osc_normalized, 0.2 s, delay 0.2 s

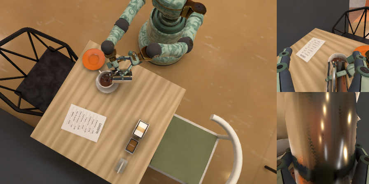R 654 -29 101, 50 66 -56, 24 51 82, 65, tips 0 -37 96, 0 38 97. L 645 -20 267, 73 -61 -31, -69 -65 -32, 83, tips 0 50 96, 0 -49 97. Camera 853 188 1169, -16 -9 -98, -47 88 0

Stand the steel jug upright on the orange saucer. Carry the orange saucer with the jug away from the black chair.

[-0.010, 0.012, -0.028, -0.171, -0.120, 0.001, -0.20, 0.000, 0.000, 0.000, 0.000, 0.000, 0.000, 0.000, 0.000, 0.000, 0.000, 0.000, 0.000, -1.00, 0.000, 0.000, 0.000, 0.000, 0.000, 0.000]
